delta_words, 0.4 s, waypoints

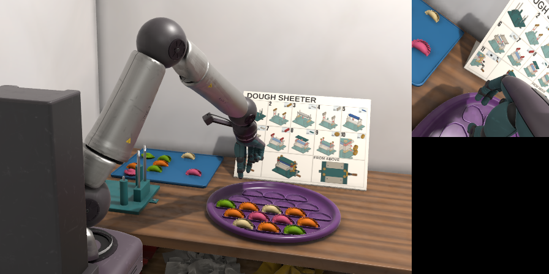R 125 467 1253, 0 100 0, 33 0 94, 40, tips 15 19 124, 24 75 126, 6 74 125, -10 40 66, -22 39 60. Base. Camera 547, 1 28 96, 100 -3 0

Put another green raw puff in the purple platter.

R left 120 up 1 away 122 cw 3 close 1t500501500i500500500m500500500r500500500l500500500 B500500500
